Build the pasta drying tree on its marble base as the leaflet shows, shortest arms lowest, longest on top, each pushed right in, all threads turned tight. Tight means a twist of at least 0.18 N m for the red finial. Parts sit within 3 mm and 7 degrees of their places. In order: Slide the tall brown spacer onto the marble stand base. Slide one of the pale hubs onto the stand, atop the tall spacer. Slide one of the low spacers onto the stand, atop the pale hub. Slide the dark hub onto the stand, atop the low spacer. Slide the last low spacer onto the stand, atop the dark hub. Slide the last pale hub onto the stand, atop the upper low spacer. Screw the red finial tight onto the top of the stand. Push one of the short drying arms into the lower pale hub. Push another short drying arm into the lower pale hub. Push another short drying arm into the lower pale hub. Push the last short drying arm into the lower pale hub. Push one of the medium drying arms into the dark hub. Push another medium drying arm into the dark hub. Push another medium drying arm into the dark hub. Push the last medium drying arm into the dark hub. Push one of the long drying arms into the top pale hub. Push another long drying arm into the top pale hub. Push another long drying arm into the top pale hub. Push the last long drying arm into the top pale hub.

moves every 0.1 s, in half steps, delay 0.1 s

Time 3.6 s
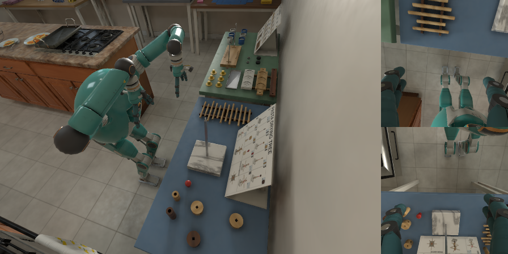C550 R430645394499600499525501597126t500425646i512574647m488574647e395604331 L469661459501600501476501403126t500575645i512426647m488426647e465617533

hold
R500494500e508504499 L500494500
R498482501e518504496 L500480500e507506497
R498468501499500498500e521496497 L498464501499500498500e510502493
R498454501e520486500 L498454501e506490493
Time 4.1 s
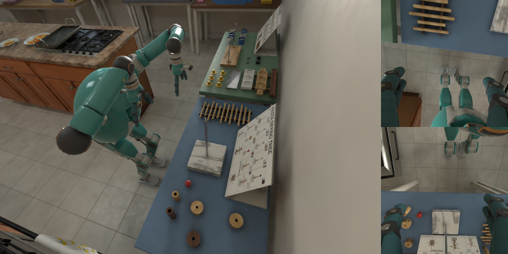C550 R430642394500600499525501597126t500425646i512574647m488574647e397605331 L469658459501600500476500403126t500575645i512426647m488426647e465617533

R496442500499500498500e519480505 L498442501499500498500e502478490
R497448499e511474504 L498446501e497470493
R500456500e502468504 L500454500501500497500e492464497
R498460501500500500500e500468504 L500462500e492466497
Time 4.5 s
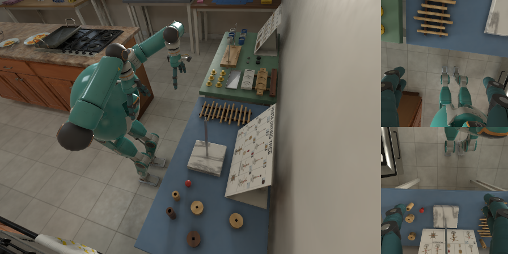C550 R429631394501600499525501597126t500425646i512574647m488574647e400600331 L469646460502600500476500403126t500575645i512426647m488426647e466613532

R498456501e498466505 L498456501e488462499
R498456501e494464507 L498456501e484460498
R498458501e492466508 L500458500e482462499
R502460499e491470508 L502460499e479466498
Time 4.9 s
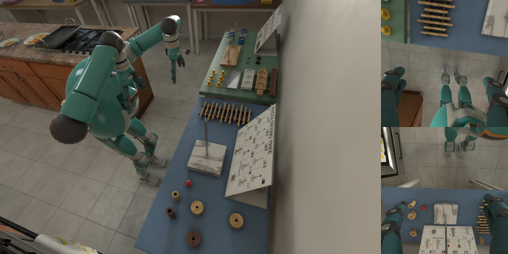C550 R429621395502600499525501597126t500425646i512574647m488574647e399593332 L469637460503600500476501403126t500575645i512426647m488426647e463604531

R504470498e491476510 L502470499e478470499
R506482499501500502500e489484509 L504484498499500503500e475476498
R508502499500500504500e503506507 L506504499500500504500e488498497
Re508514503 L506508499e498508496
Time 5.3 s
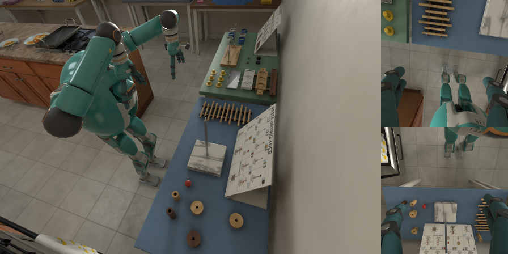C550 R429615394500600499525501597126t500425646i512574647m488574647e397588334 L469631460501600500476500403126t500575645i512426647m488426647e458598530

R504508498501500502500 L502510499501500502500
hold
hold
hold
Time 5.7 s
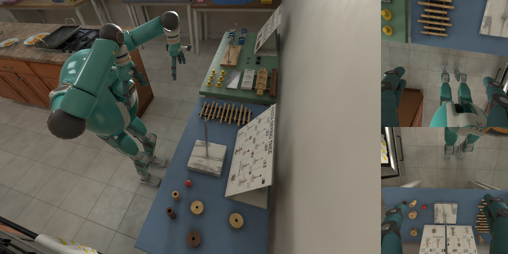C550 R430617394499600500524501597126t500425646i512574647m488574647e399590335 L470632459500600500476500403126t500575645i512426647m488426647e458599530

B505498499
B514494497
B526488495
B538483493
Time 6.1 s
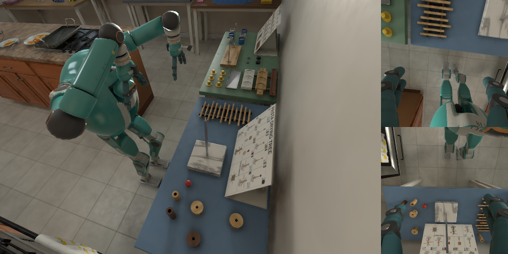C550 R432616392500600499525501597126t500425646i512574647m488574647e400590333 L472632457501600500476500403126t500575645i512426647m488426647e460599528

B547480491
B553477489
B557475488
B557474489
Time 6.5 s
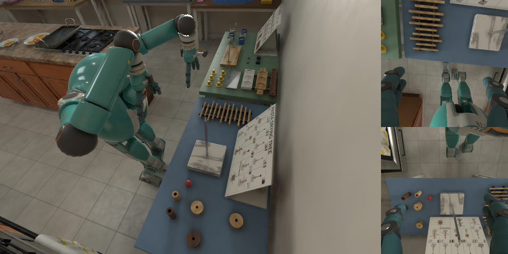C550 R449616375499600499528501596126t500425646i512574647m488574647e413590319 L491632439501600500473500404126t500575645i512426647m488426647e479599512

B556475489
B552477490
B546480491
B537484493
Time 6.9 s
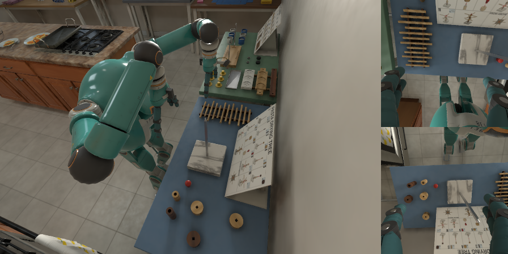C550 R467617356499600500531501595126t500425646i512574647m488574647e429590301 L511632418500600501470501405126t500575645i512426647m488426647e501599492

B526489494
B514494497
hold
hold
